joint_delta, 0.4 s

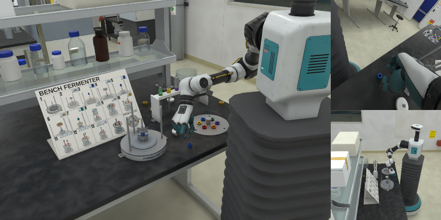R joints -28 46 131 65 -61 -23, 263 -227 51, -14 16 -98, 66 75 3, 14, tips 17 27 106, 17 67 108, 6 43 74, -10 41 65, -22 39 59. Torso joints 448. Base. Camera 495 752 710, -12 -88 -46, -99 16 -4

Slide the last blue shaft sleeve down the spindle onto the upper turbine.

R490514462535554591500t500500500i500500500m500500500r500499500l500500500 B500500500
